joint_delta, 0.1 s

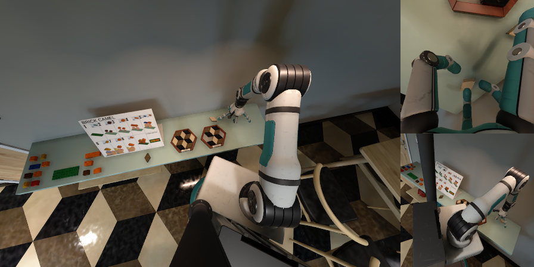R joints -20 55 93 1 32 0, 586 191 72, 0 0 -100, 94 33 0, 48, tips 0 -32 133, 113 -37 129, 19 26 133, -19 26 133, -112 -37 129. Torso joints 864. Base. Camera -2 212 937, 38 16 -91, 40 -92 0

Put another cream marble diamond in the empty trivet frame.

R527549406498544440501t500500500i500500500m500500500r501500500l501500501
